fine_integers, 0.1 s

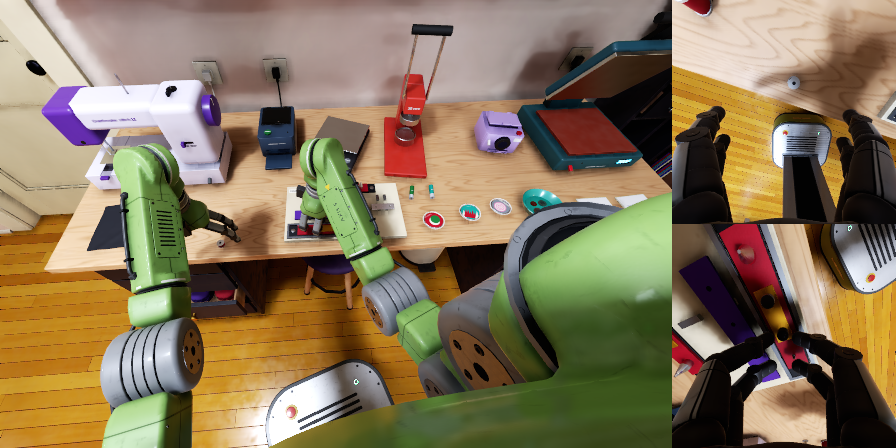R 520 -131 47, 9 11 -99, -77 63 0, 19, tips 18 -18 146, 18 17 146, -18 17 146, -18 -17 146. L 535 146 95, 0 0 -100, 0 -100 0, 126, tips 18 74 147, 18 -74 147, -18 -74 147, -18 74 147. Camera 99 -26 694, 51 -21 -84, -37 -93 0
51988,-13094,4707,-12897,27250,907,1869,1837,-1775,14650,1842,1695,14615,-1842,1676,14610,-1842,-1690,14622,53487,14638,9464,-31410,-1,37,12610,1842,7400,14657,1842,-7407,14654,-1842,-7407,14654,-1842,7408,14654

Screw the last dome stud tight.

51259,-12764,4737,-19424,23293,1371,1896,1837,-1785,14649,1842,1672,14619,-1842,1738,14615,-1842,-1744,14641,53479,14646,9469,-31404,-2,37,12610,1842,7401,14657,1842,-7407,14654,-1842,-7407,14654,-1842,7408,14653
